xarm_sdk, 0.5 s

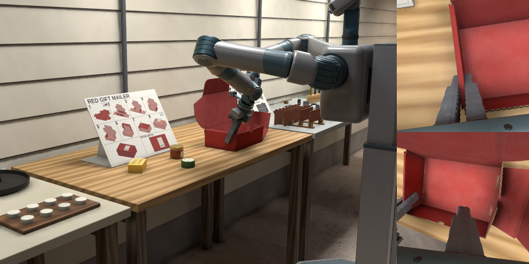R 562 -80 160, 1 32 -95, -2 -95 -32, 0. L 535 122 50, 44 -1 -90, -2 -100 0, 9. Base. Camera -546 1949 534, 55 -81 -21, -83 -56 0
right.set_servo_cartesian([562.3, -80.0, 160.0, -161.5, -0.5, -1.2])
right.set_gripper_position(0)
left.set_servo_cartesian([535.2, 122.4, 49.7, 179.9, -26.0, -1.4])
left.set_gripper_position(57)
base.move(0.0, 0.0, 0.0)

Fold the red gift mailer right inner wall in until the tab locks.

right.set_servo_cartesian([537.1, -240.5, 172.0, -146.1, -0.5, -1.4])
right.set_gripper_position(271)
left.set_servo_cartesian([535.2, 121.5, 49.0, 180.0, -26.0, -1.4])
left.set_gripper_position(3)
base.move(-0.1, 0.0, 0.0)
